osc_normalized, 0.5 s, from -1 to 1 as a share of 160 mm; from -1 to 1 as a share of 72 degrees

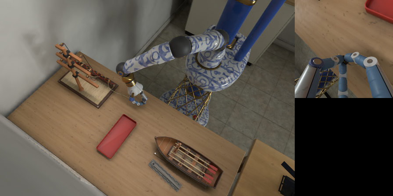R 480 -195 57, 2 54 -84, -3 -84 -54, 6, tips 0 -9 144, 11 3 144, -12 4 144. Base. Camera 964 77 1152, -42 -21 -88, -54 84 6

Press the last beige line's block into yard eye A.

[0.016, -0.447, 0.260, -0.125, -0.018, -0.362, 1.00, 0.000, 0.000, 0.000, 0.000, 0.000, 0.000, 0.000, 0.000, 0.000, 0.000, 0.000, 0.000]
